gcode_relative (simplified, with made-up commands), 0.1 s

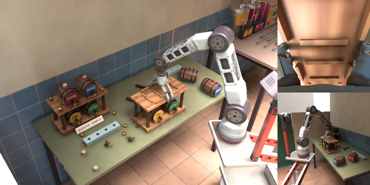R 695 -265 187, -1 0 -100, 59 -81 0, 126, tips 18 -89 136, 18 91 136, -18 90 136, -18 -90 136. Base. Camera 925 1134 1329, -5 -78 -63, -100 6 0

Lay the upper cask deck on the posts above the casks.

G91 G1 X0.0 Y0.3 Z-2.5
